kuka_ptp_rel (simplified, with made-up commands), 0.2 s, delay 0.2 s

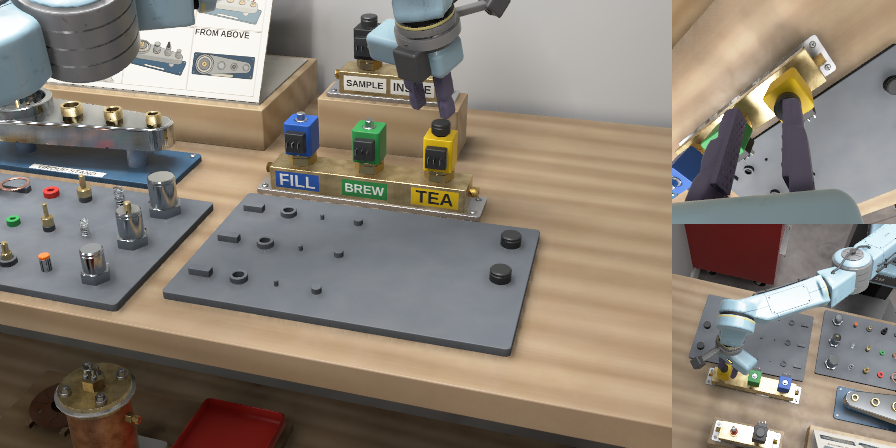R joints 26 78 -71 30 50 91 123, 678 -469 127, 28 -13 -95, -42 -91 0, 31. Torso joints 502. Camera -237 -680 496, 82 31 -49, 34 -94 -3

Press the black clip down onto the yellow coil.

PTP_REL {A1 -0.43, A2 0.31, A3 0.33, A4 0.96, A5 0.35, A6 -0.90, A7 -0.16}
